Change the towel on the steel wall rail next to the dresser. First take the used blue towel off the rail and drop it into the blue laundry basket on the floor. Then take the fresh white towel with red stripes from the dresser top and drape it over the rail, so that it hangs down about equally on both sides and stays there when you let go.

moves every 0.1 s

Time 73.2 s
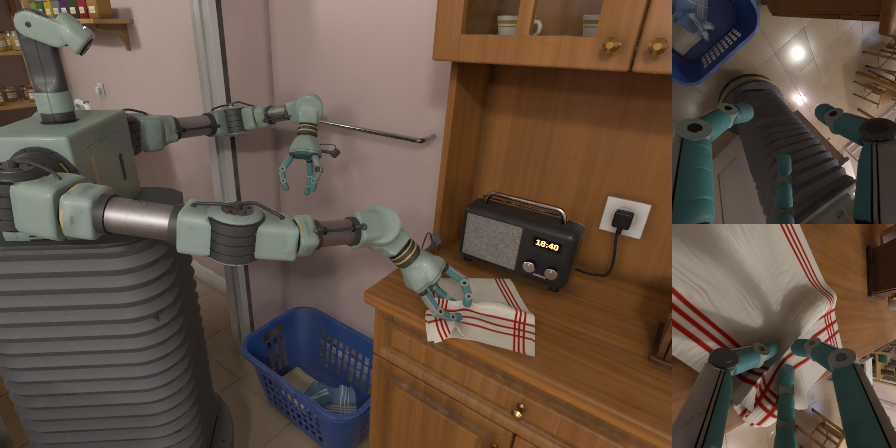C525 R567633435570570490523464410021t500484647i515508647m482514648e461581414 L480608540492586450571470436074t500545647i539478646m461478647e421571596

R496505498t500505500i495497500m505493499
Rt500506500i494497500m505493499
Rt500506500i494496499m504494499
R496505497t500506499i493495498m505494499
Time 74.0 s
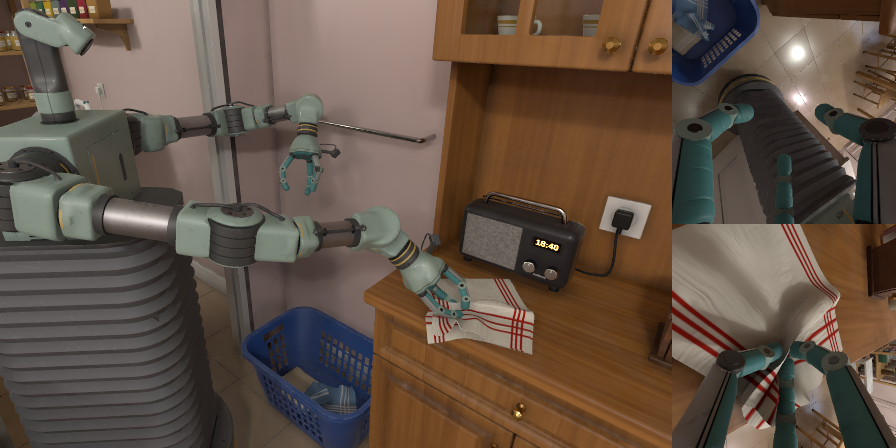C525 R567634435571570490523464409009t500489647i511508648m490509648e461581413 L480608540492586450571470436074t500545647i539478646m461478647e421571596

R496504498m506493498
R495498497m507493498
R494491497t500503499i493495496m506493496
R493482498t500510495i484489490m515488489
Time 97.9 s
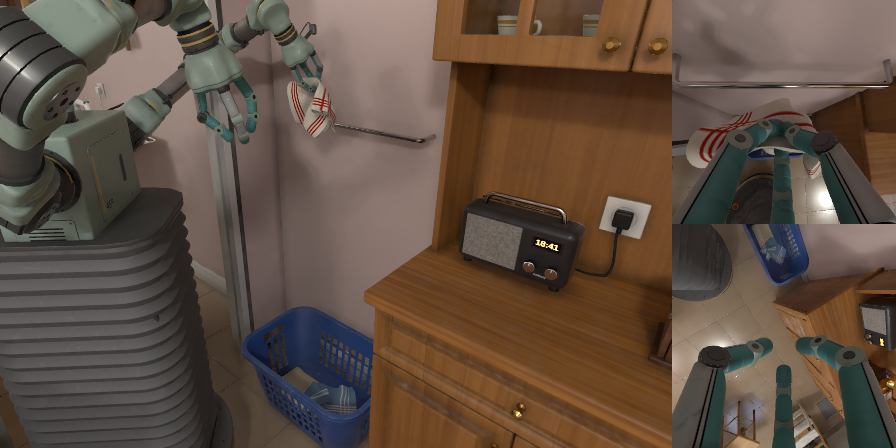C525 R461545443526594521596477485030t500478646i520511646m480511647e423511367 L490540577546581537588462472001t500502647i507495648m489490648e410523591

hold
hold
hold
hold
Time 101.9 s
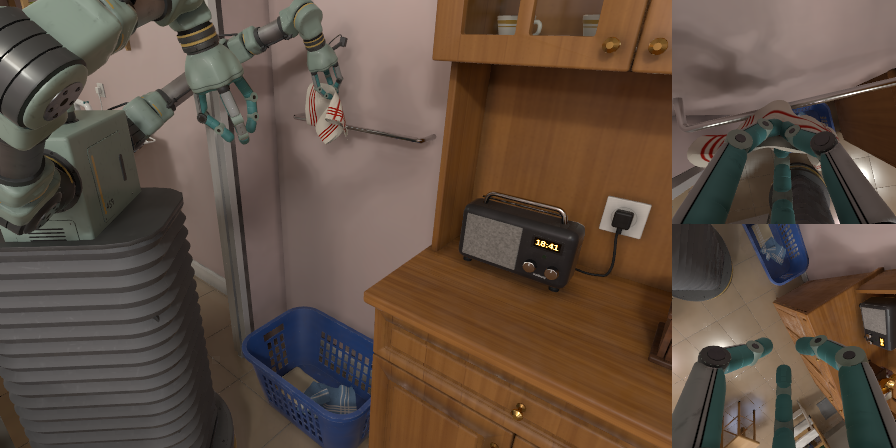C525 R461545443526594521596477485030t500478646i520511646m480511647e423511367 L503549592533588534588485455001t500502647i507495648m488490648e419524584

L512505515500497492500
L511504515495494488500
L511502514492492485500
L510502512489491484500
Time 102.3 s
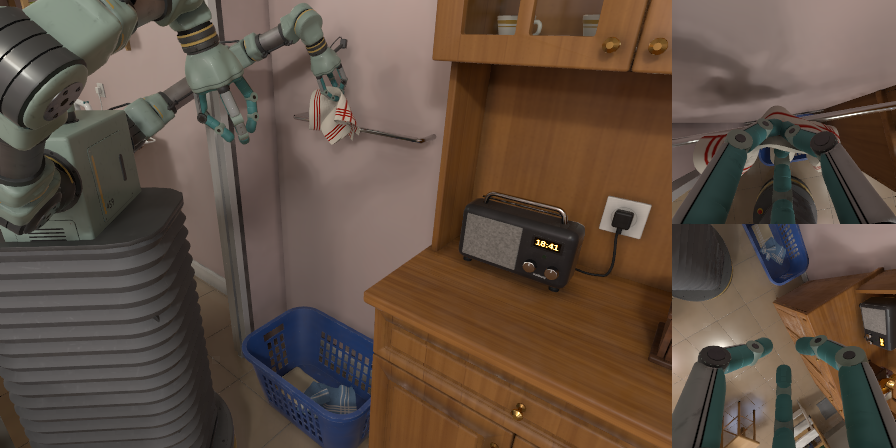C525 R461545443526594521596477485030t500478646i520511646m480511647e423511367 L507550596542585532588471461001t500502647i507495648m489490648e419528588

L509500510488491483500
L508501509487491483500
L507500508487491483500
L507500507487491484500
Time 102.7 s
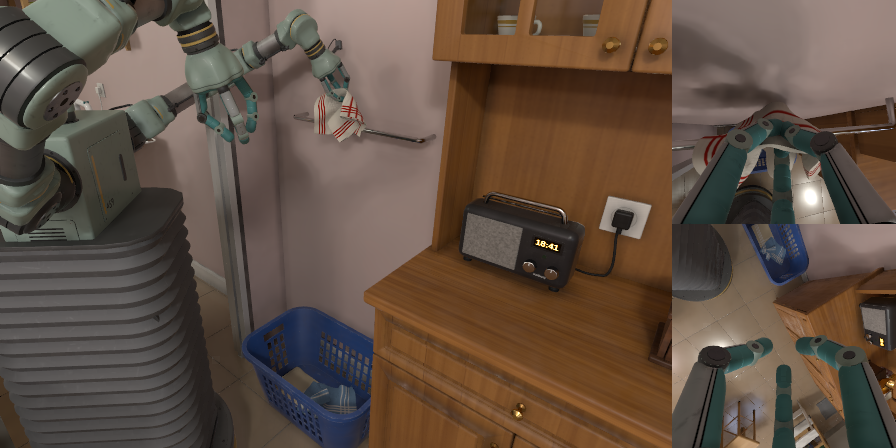C525 R461545443526594521596477485030t500478646i520511646m480511647e423511367 L511551599555580526584451476001t500502647i507495648m489490648e416535593

L506500507489492486500
L504499505492494490500
hold
hold
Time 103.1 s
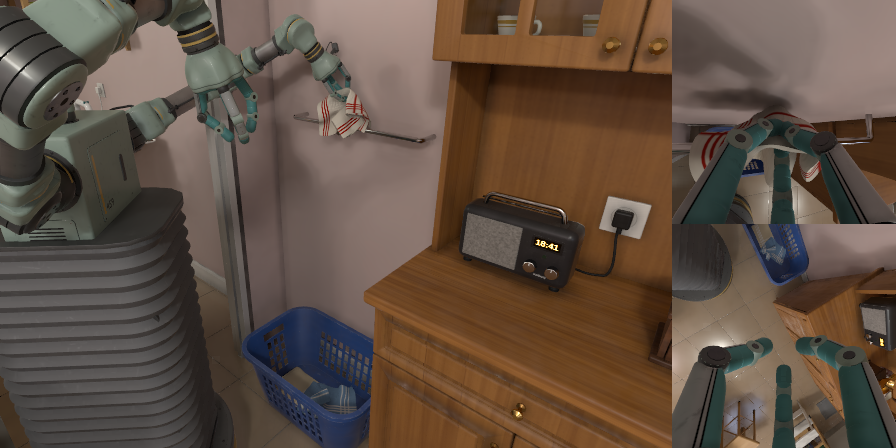C525 R461545443526594521596477485030t500478646i520511646m480511647e423511367 L512551601561576522579440486001t500502647i507495648m489490648e415539596

L499498498
hold
hold
hold
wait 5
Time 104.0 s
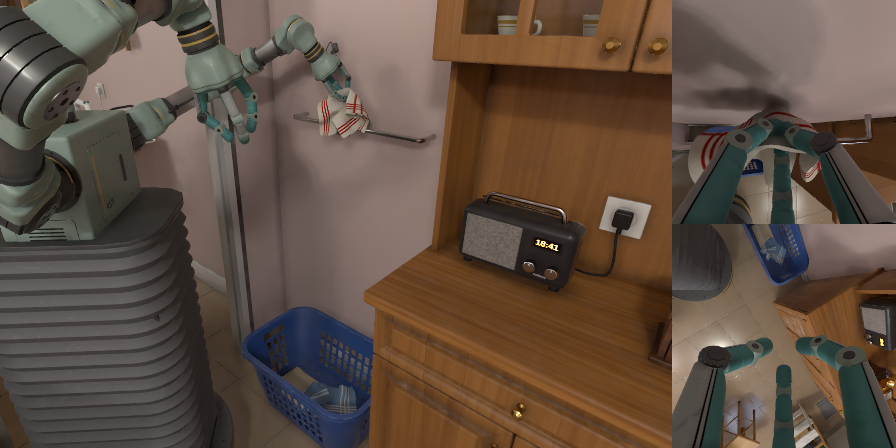C525 R461545443526594521596477485030t500478646i520511646m480511647e423511367 L513551601561576522579440486001t500502647i507495648m489490648e415539596

L500495499500494500500
L501492499500488500500
L502490499500483500500
L502489499500482500500
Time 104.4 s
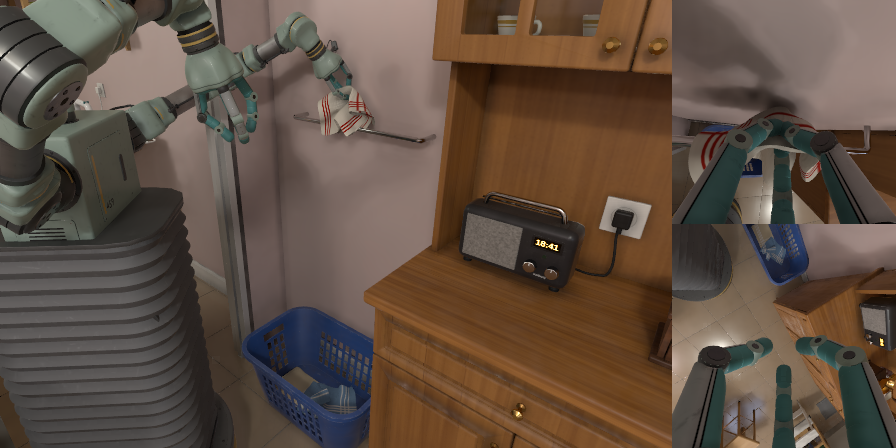C525 R461545443526594521596477485030t500478646i520511646m480511647e423511367 L513550601558576530580440496001t500502647i507495648m489490648e416537594

L502489499501481500500
L502488499501481500500
L502488499501481500500e515481476
L502489499500483500500e513480476
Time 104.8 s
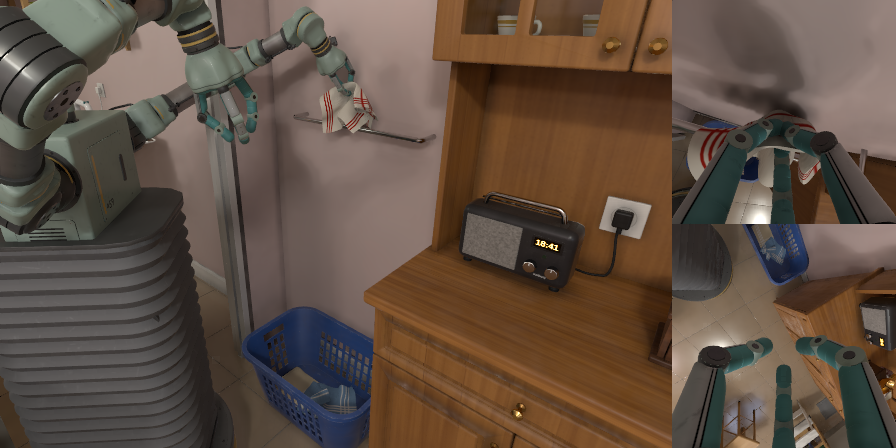C525 R461545443526594521596477485030t500478646i520511646m480511647e423511367 L514547602551576540580441511001t500502647i507495648m489490648e421533588

L500491499500487499500
hold
hold
hold
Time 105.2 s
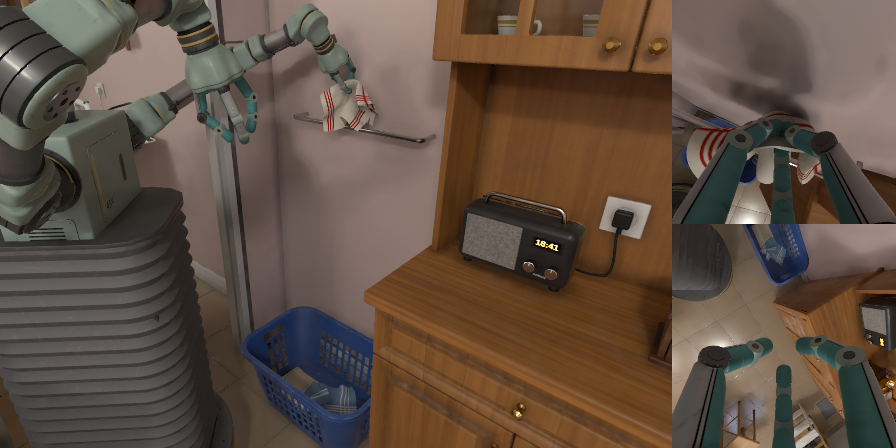C525 R461545443526594521596477485030t500478646i520511646m480511647e423511367 L514545602547576546577440520001t500502647i507495648m489490648e422529585

hold
R499499499 L499498499
hold
hold
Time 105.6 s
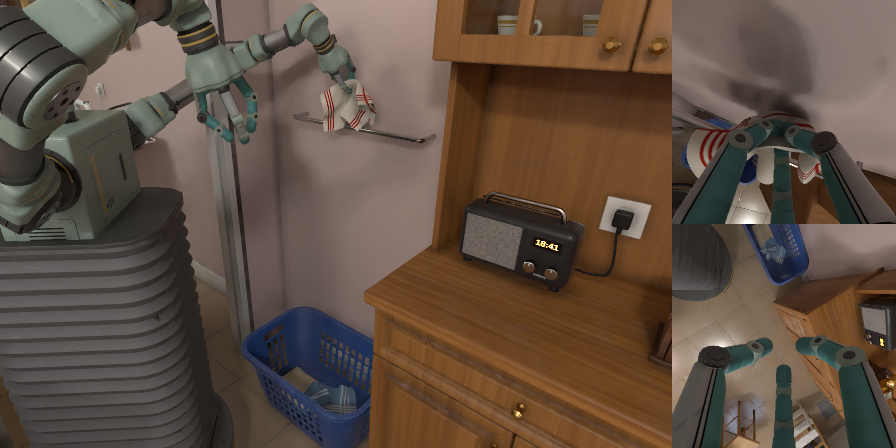C525 R461545443526594521596477485030t500478646i520511646m480511647e423511367 L514545602547576546577440520001t500502647i507495648m489490648e422529584

hold
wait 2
L496505498500502500500
L494511495500504500500
L493517494500506500500
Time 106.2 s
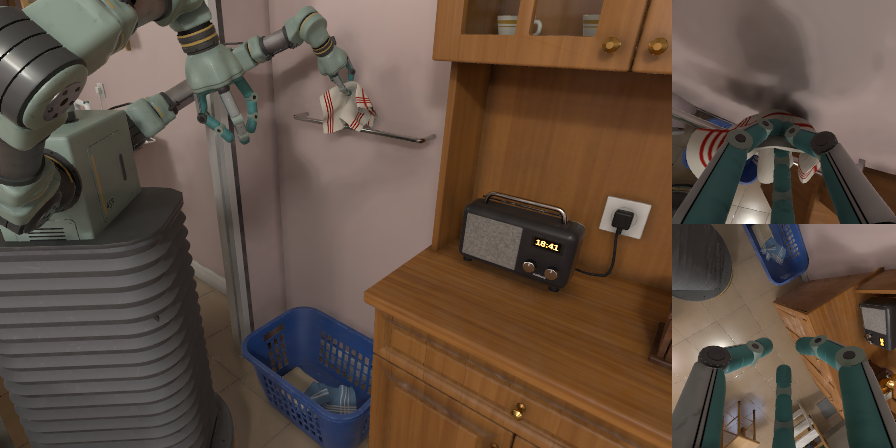C525 R461545442526594521596477485030t500478646i520511646m480511647e423511367 L514547601548576545578440518001t500502647i507495648m489490648e422529586

L493519494500505500500
L495520496500501500500
L498521499500496500500
L501521501500492500500
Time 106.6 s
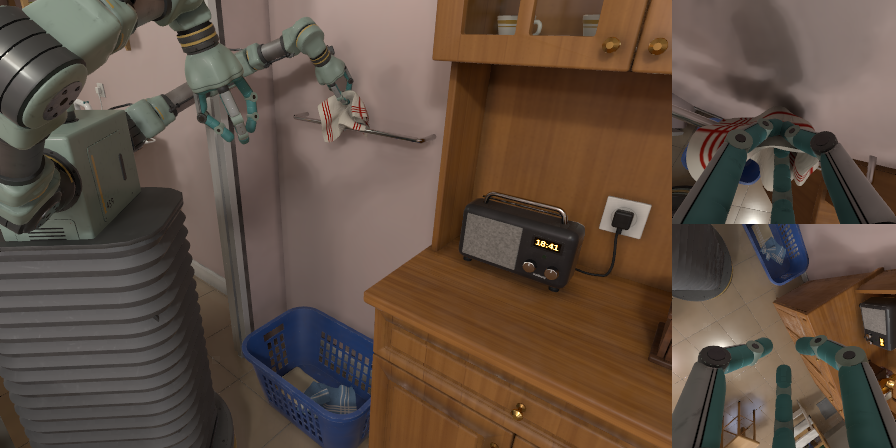C525 R461545443526594521596477485030t500478646i520511646m480511647e423511367 L513554600548575544578440517001t500502647i507495648m489490648e420533590

L503521502500490500500
L503518502500491500500e509503493
L501517502e506502496
L499516500500497500500
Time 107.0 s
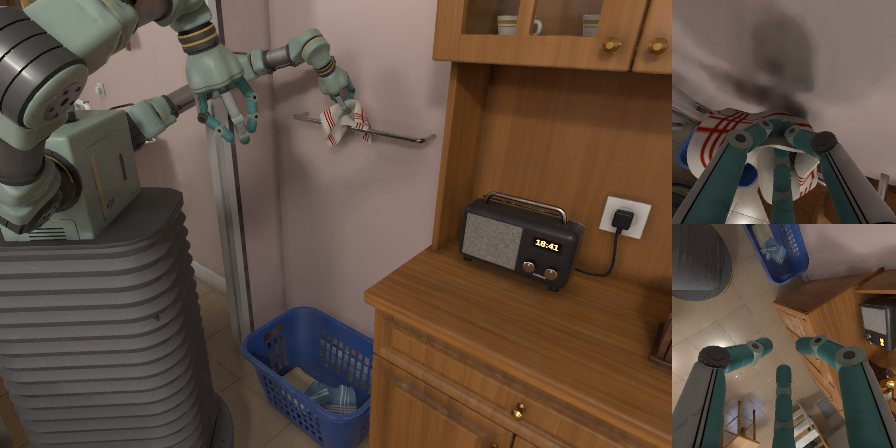C525 R461545443526594521596477485030t500478646i520511646m480511647e423511367 L514561601544576549576440524001t500502647i507495648m489490648e422535589

L498514500
L498510499
hold
hold
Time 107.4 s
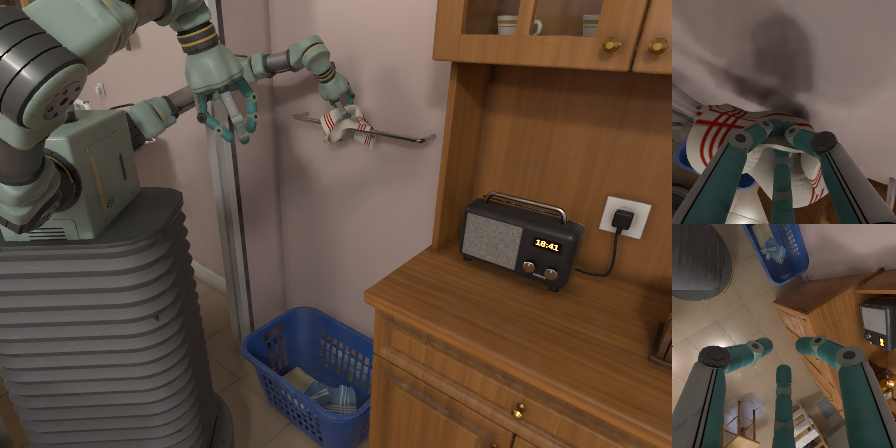C525 R461545443526594521596477485030t500478646i520511646m480511647e423511367 L514565601544576549576440525001t500502647i507495648m489490648e421536590

hold
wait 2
L499498500
hold
L499498500
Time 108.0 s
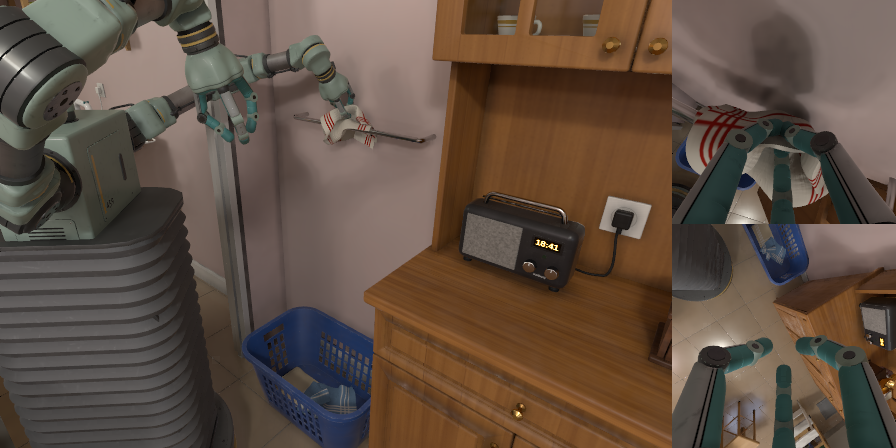C525 R461545443526594521596477485030t500478646i520511646m480511647e423511367 L514564602544576549576440525001t500502647i507495648m489490648e421537590

hold
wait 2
L497492499500502499500
L497485498500503498500
L496479498500505497500
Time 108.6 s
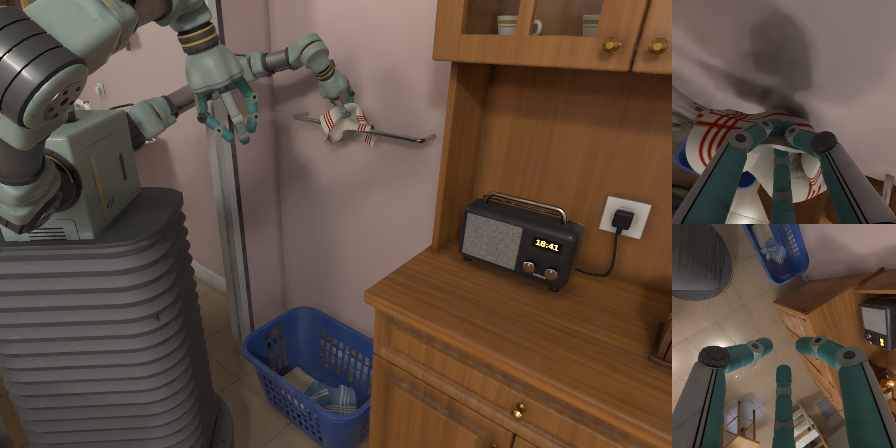C525 R461545443526594521596477485030t500478646i520511646m480511647e423511367 L514562601545575548576439523001t500502647i507495648m489490648e421536590

L496477497500506497500
L495476497500506497500
L495476496500507497500
L493477494500508497500
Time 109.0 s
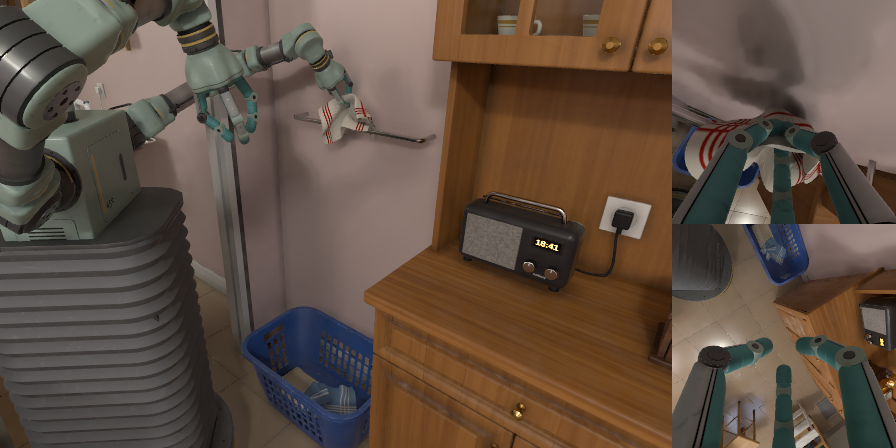C525 R461545443526594521596477485030t500478646i520511646m480511647e423511367 L513555600551574544575437518001t500502647i507495648m489490648e418534591

L491480492499509497500
L489481490499510497500
L488483489499511496500
L488485489499511496500
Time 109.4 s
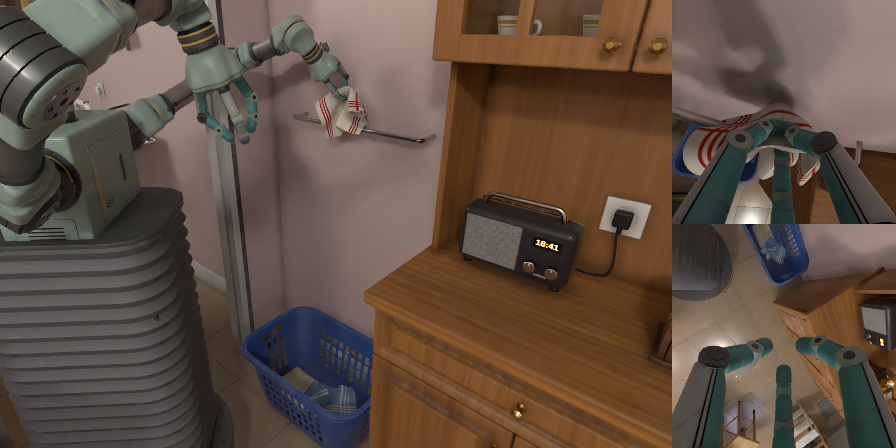C525 R461545443526594521596477485030t500478646i520511646m480511647e423511367 L510549597559572537575434510001t500502647i507495648m489490648e414533595

L489487490499510497500
L492491493
L495494495
hold
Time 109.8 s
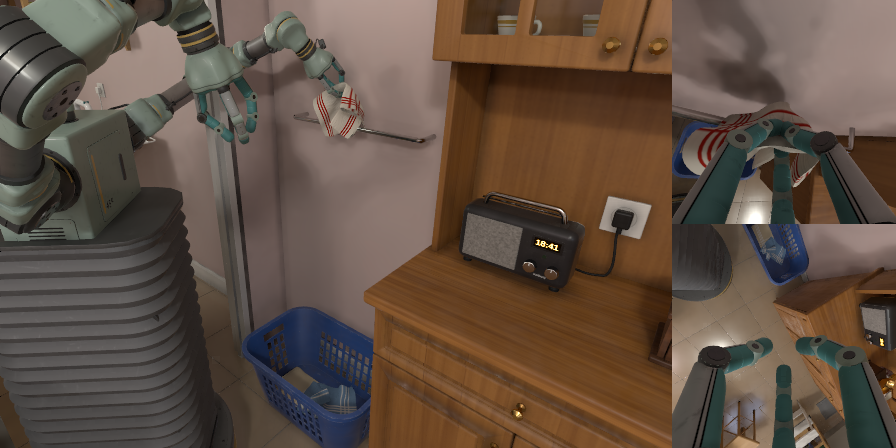C525 R461545443526594521596477485030t500478646i520511646m480511647e423511367 L508547595562571533574433505001t500502647i507495648m489490648e410534597

hold
hold
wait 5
L500499500501499500500
L503499502501493499500
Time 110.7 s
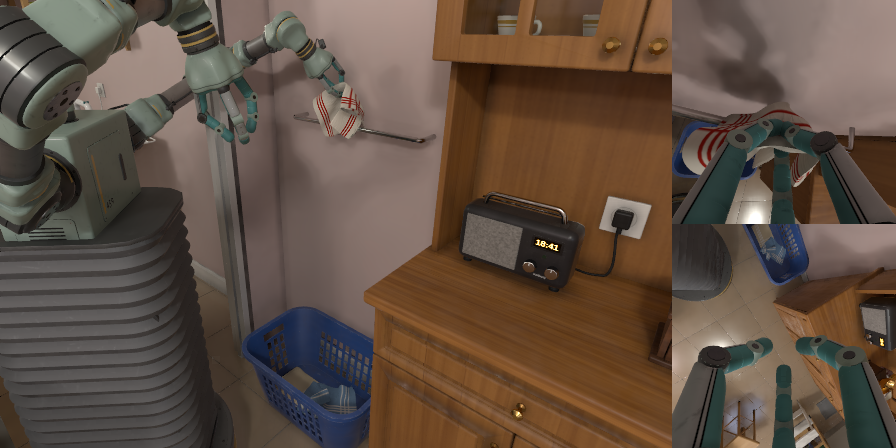C525 R461545443526594521596477485030t500478646i520511646m480511647e423511367 L508547595562571533574433505001t500502647i507495648m489490648e410533597

L506501504501487499500
L506507504500485499500
L505513503500488500500
L503518503500492500500
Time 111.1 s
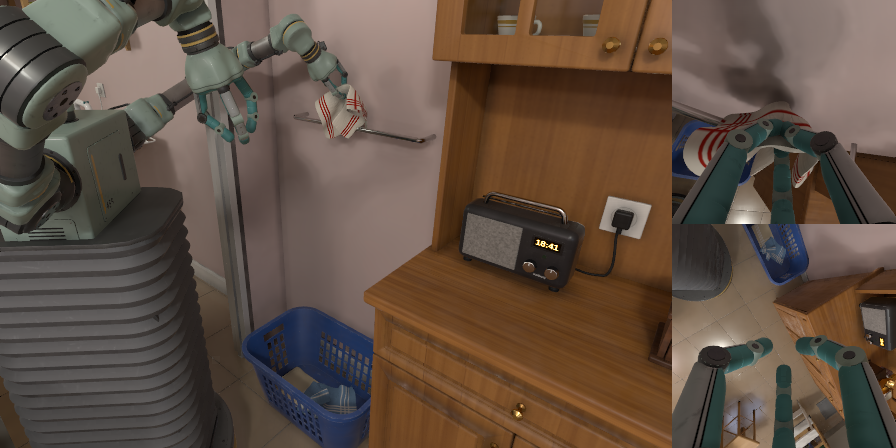C525 R461545442526594521596477485030t500478646i520511646m480511647e423511367 L510549597558571541572432515001t500502647i507495648m489490648e414533594

L502520503
L502519505
L504517507500498500500
L507514508
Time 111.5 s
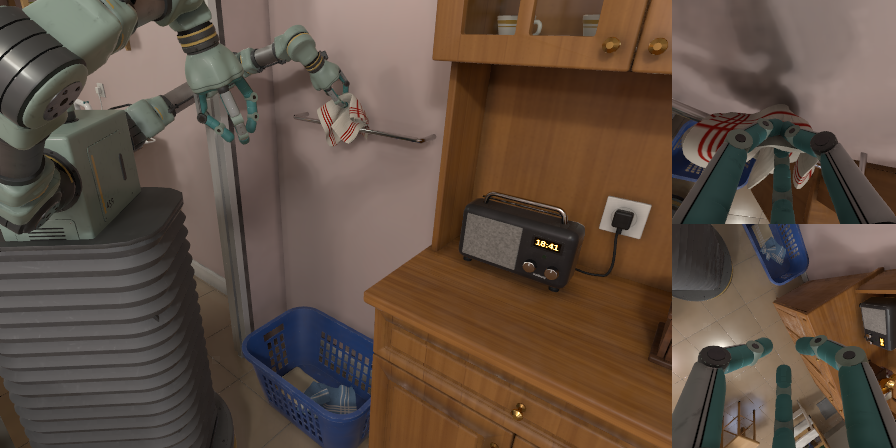C525 R461545443526594521596477485030t500478646i520511646m480511647e423511367 L511556599556571544571432518001t500502647i507495648m489490648e415536595

L508514508
L505514505501501501500
L501514501501505503500
L497514498501508504500
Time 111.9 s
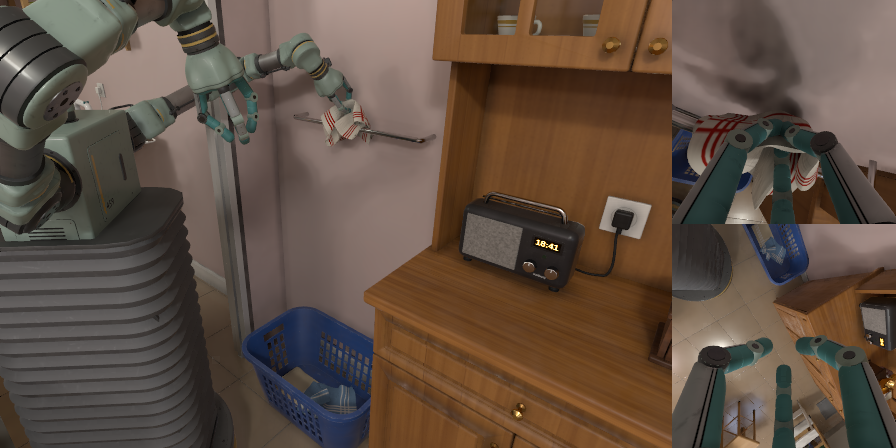C525 R461545443526594521596477485030t500478646i520511646m480511647e423511367 L513561601555571544573433517001t500502647i507495648m489490648e416539595

L495513496500510504500
L495509497
hold
L498501498
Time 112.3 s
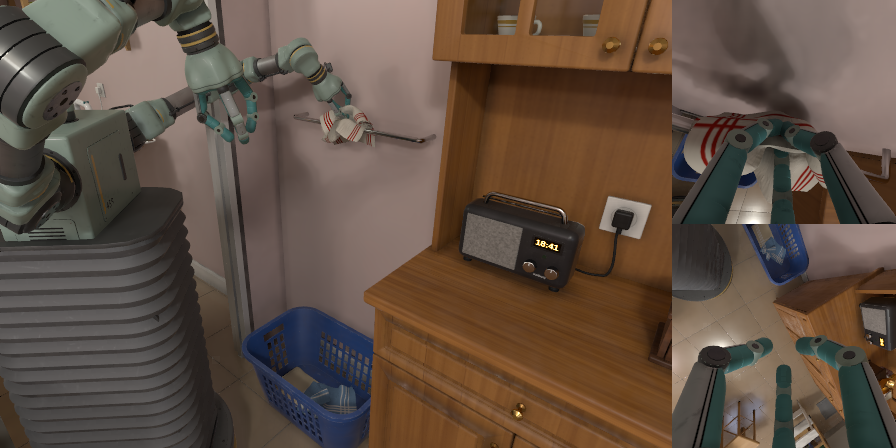C525 R461545443526594521596477485030t500478646i520511646m480511647e423511367 L512565600556573539576436511001t500502647i507495648m489490648e414541597

hold
hold
hold
hold
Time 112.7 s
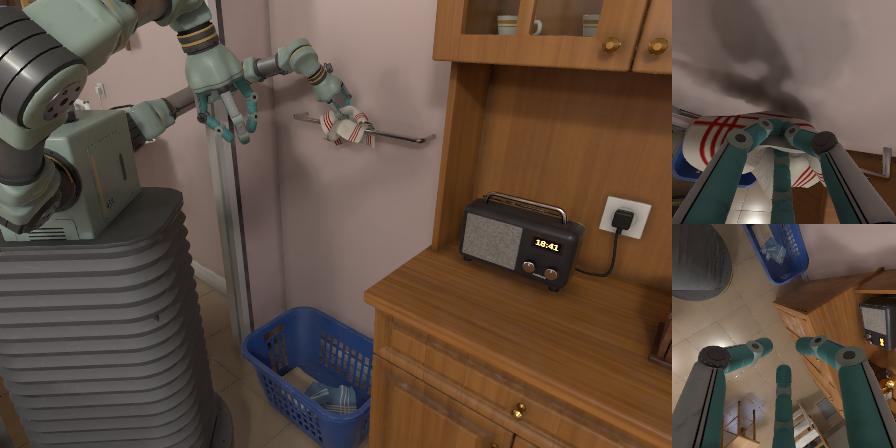C525 R461545443526594521596477485030t500478646i520511646m480511647e423511367 L512565600556573539576436511001t500502647i507495648m489490648e414541597

hold
hold
hold
hold
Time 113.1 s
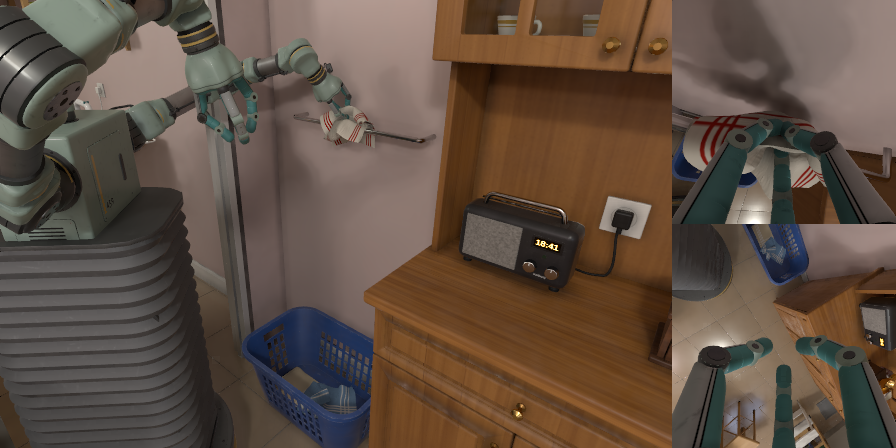C525 R461545443526594521596477485030t500478646i520511646m480511647e423511367 L512565600556573539576436511001t500502647i507495648m489490648e414541597

hold
hold
hold
hold
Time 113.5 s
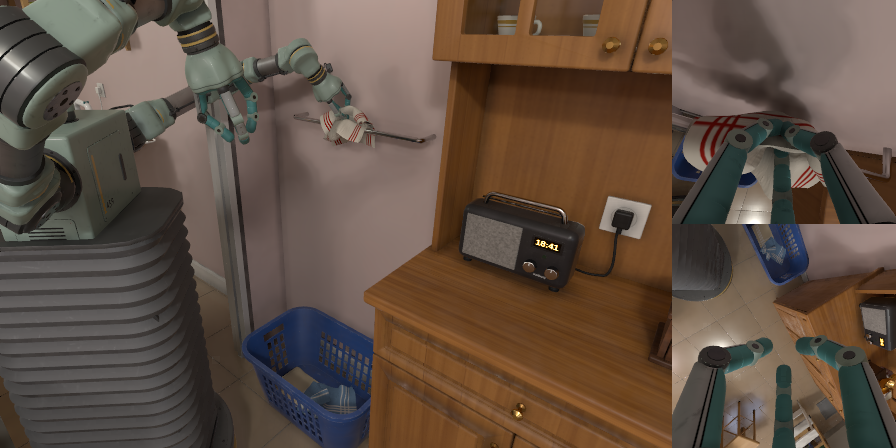C525 R461545443526594521596477485030t500478646i520511646m480511647e423511367 L512565600556573539576436511001t500502647i507495648m489490648e414541597

hold
hold
hold
hold
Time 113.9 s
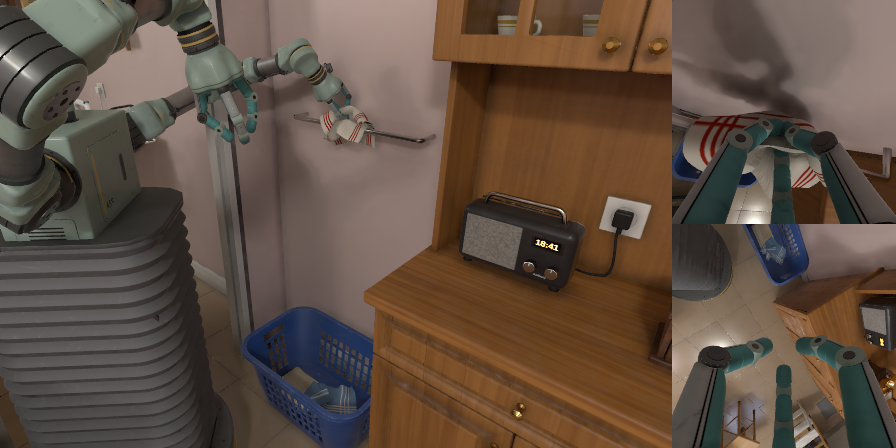C525 R461545443526594521596477485030t500478646i520511646m480511647e423511367 L512565600556573539576436511001t500502647i507495648m489490648e414541597

hold
hold
L499498499t500487490i480512483m520515485
Lt500509498i499501494m503505495
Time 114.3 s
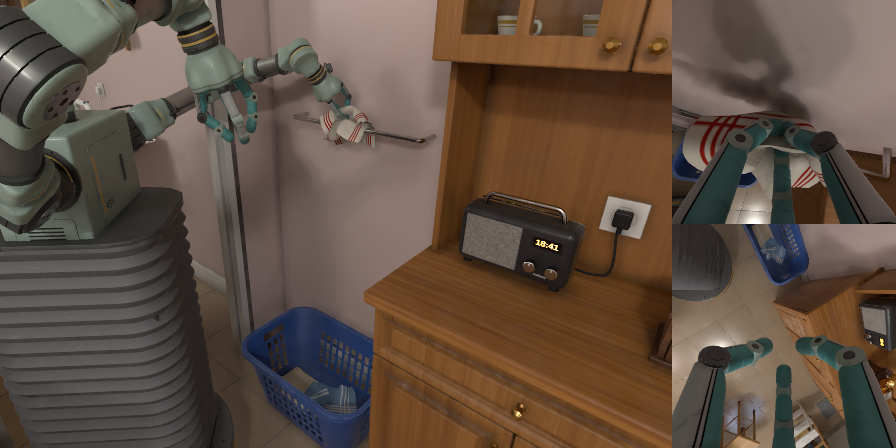C525 R461545443526594521596477485030t500478646i520511646m480511647e423511367 L512565600556573539576436511001t500502647i507495648m489490648e414541597

Lt500525501i515492498m489497499
Lt500526501i518488500m486494500
Lt500522500i519487501m485492501
Lt500508499i510494501m492495501
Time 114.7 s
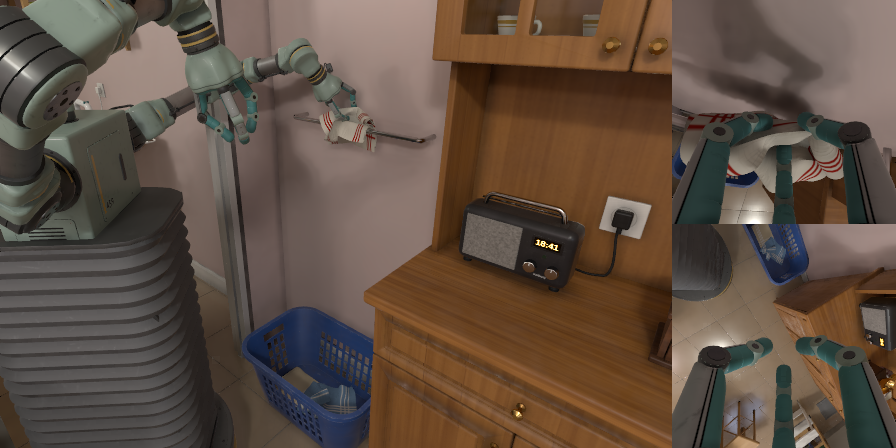C525 R461545443526594521596477485030t500478646i520511646m480511647e423511367 L512565600556573539576436511031t500525648i519489646m480488646e414541597

Lt500501499i503498500m497498500
L499497499
L498491499t500499500
L498484498
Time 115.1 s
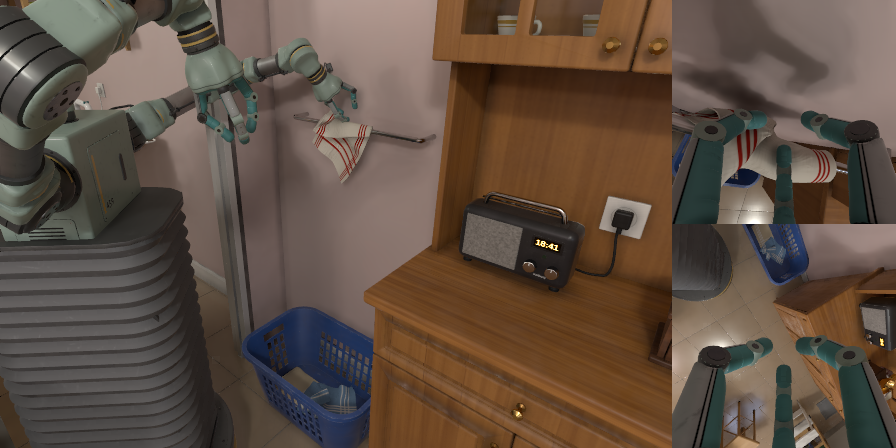C525 R461545443526594521596477485030t500478646i520511646m480511647e423511367 L512565600556573539576436511042t500529646i525485646m475485646e414541597

L498477498
L498474498
L497472497501501501500
L494473494t500504500i504498500m497498500
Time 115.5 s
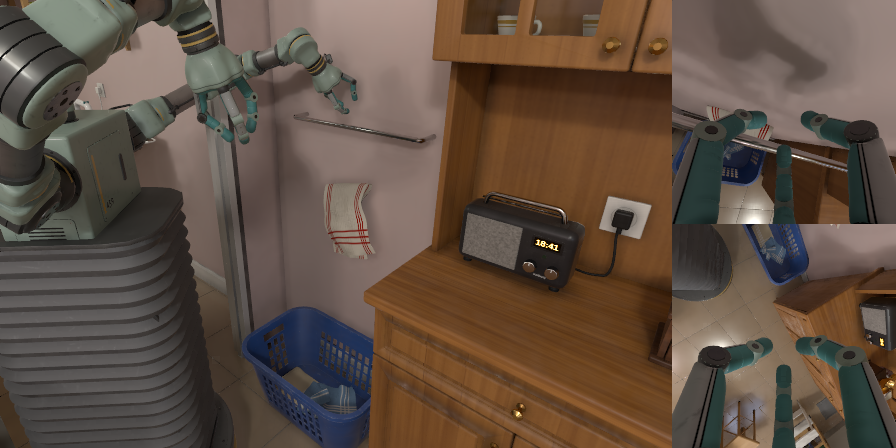C525 R461545443526594521596477485030t500478646i520511646m480511647e423511367 L512557600556573539576436510042t500529646i525485646m475485646e415537595

L489474488501503503500t500512500i511494500m490494500
L482477480501504506500m490494500
L475480471501507509500
L470483465502509511500
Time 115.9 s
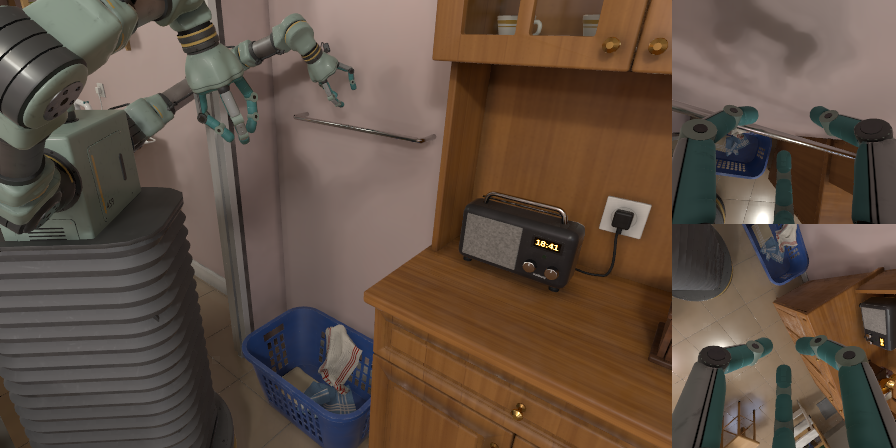C525 R461545443526594521596477485030t500478646i520511646m480511647e423511367 L508550595554576537580440506064t500540646i535480646m466480647e414531594

L466485461502510513500t500501500
L465486459502510513500
L465486459502510514500
L467487460502509513500
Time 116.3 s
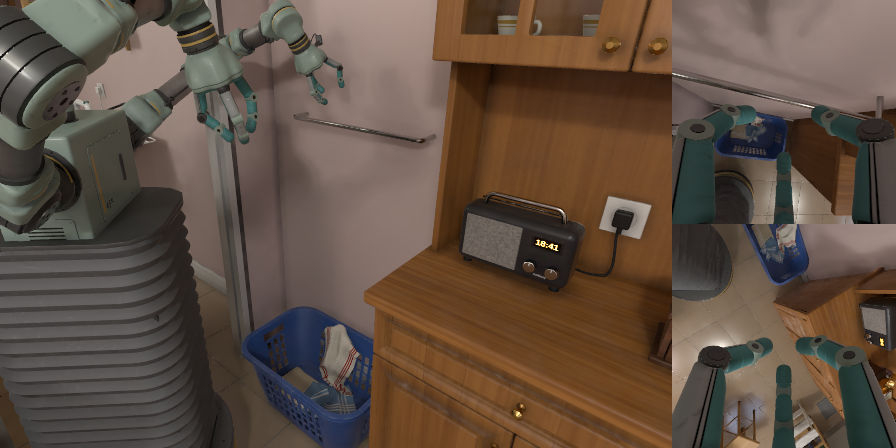C525 R461545443526594521596477485030t500478646i520511646m480511647e423511367 L497546582547582534588452496067t500541646i536479646m464479647e411524591

L471488466502508511500
L477490473501506509500
L484493483500504506500
L491496491500502503500
